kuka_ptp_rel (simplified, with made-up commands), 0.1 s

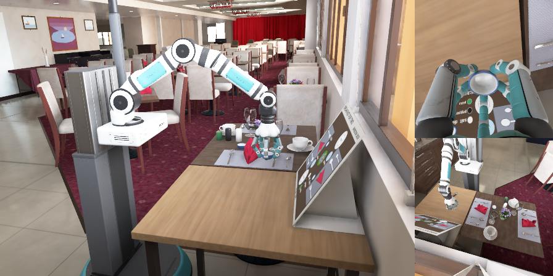R joints -8 48 79 0 53 -10, 690 90 135, 0 -1 -100, 95 31 0, 50, tips 0 -32 146, 31 -10 146, 19 27 147, -20 27 146, -32 -10 146. Torso joints 674. Base. Camera 845 -1311 659, -28 91 -30, 96 28 -4

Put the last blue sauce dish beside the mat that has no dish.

PTP_REL {A1 -1.98, A2 -0.40, A3 -0.12, A4 0.01, A5 0.52, A6 1.97}
GRIP(35.2)
